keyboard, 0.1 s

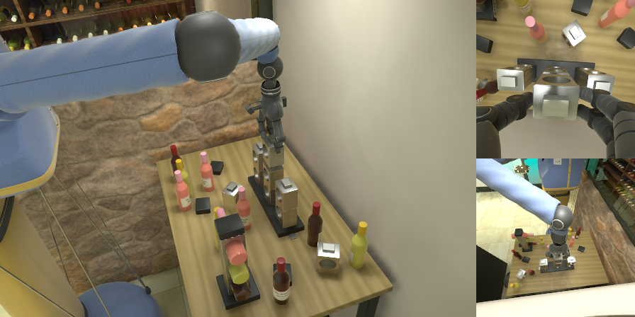R 61 711 1006, 1 100 0, -31 0 95, 62, tips 0 -43 176, 15 42 178, -15 42 178. Base. Camera 1010, -5 61 79, 100 8 0

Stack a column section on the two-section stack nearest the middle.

> f2 x15
